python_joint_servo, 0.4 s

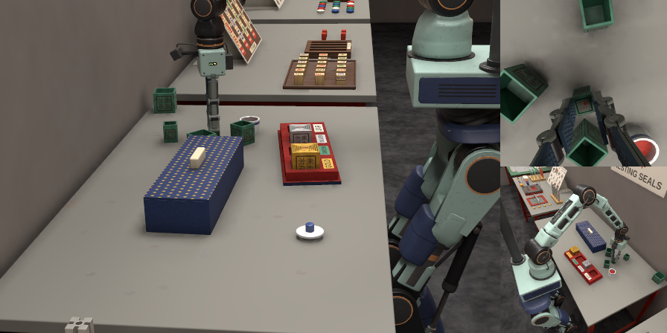R joints -13 47 -16 95 19 40 -29, 561 10 56, 1 0 -100, 27 -96 0, 25. Torso joints 389. Base. Camera 219 1778 614, 13 -93 -35, -99 -13 -3
arm.servo_j([-0.227, 0.828, -0.288, 1.660, 0.336, 0.695, -0.509])
arm.gripper.move(0.025)
torso.move(0.389)
base.move(0.000, 0.000, 0.000)

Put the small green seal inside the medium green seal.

arm.servo_j([-0.238, 0.778, -0.302, 1.666, 0.318, 0.739, -0.496])
arm.gripper.move(0.000)
